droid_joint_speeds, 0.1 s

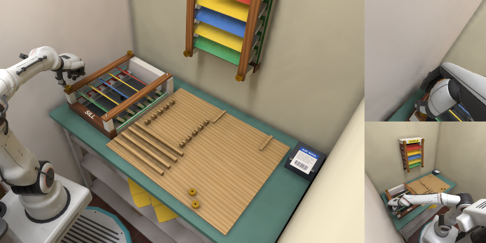R joints -24 -14 123 -17 31 21, 535 231 151, 8 20 -98, 99 9 10, 35, tips 27 36 178, 33 92 178, 9 92 178, -14 57 94, -30 55 85. Torso joints 347. Base. Camera -261 -710 1034, 64 28 -72, 42 -91 2

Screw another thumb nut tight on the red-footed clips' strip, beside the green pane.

[0.21, -0.03, 0.00, 0.33, 0.00, -0.45, 0.79, 0.000, 0.011, 0.004, 0.000, 0.000, 0.000, 0.000, 0.000, 0.000, 0.000, 0.000, 0.000, 0.000, 0.000, 0.000, 0.000, 0.000, 0.000, 0.00]
